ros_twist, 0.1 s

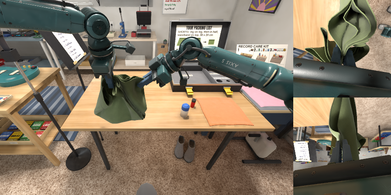R 533 22 1091, 13 74 -66, -98 1 -20, 5. L 528 133 1093, 21 0 -98, -98 1 -21, 8. Base. Head 0 38. Camera 116 0 1348, 79 0 -62, 0 -100 0

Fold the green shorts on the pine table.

right_twist: {linear: {x: 0.000, y: 0.000, z: 0.000}, angular: {x: 0.00, y: 0.00, z: 0.00}}
right_gripper: {position: 0.006}
left_twist: {linear: {x: 0.000, y: 0.000, z: 0.000}, angular: {x: 0.00, y: 0.00, z: 0.00}}
left_gripper: {position: 0.004}
cmd_vel: {linear: {x: 0.000, y: 0.000}, angular: {z: 0.00}}
head: {pan: 0.00, tilt: 0.00}
